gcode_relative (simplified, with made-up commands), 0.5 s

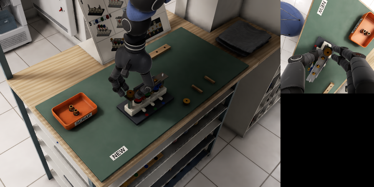R 729 58 127, 4 2 -100, 94 34 4, 29, tips 0 -26 177, 15 26 178, -15 25 178. Base. Camera 297 534 785, 44 -53 -72, -75 -66 4

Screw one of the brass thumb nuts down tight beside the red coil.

G91 G1 X0.7 Y-0.9 Z7.3 A0.0 B-0.1 C34.5 S28.5
